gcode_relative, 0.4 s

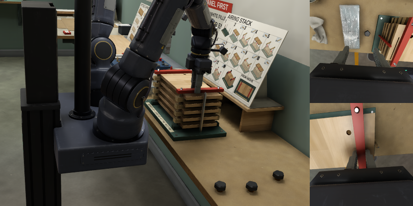R 381 -2 175, 0 0 -100, 0 -100 0, 21. L 400 392 227, 0 0 -100, 0 -100 0, 66. Base. Camera -210 -1165 606, 33 87 -36, 94 -32 8

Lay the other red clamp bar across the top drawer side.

T1 G91 G1 X-0.2 Y-0.2 Z-2.6 A-0.2 B-0.2 C0.0 S35.5
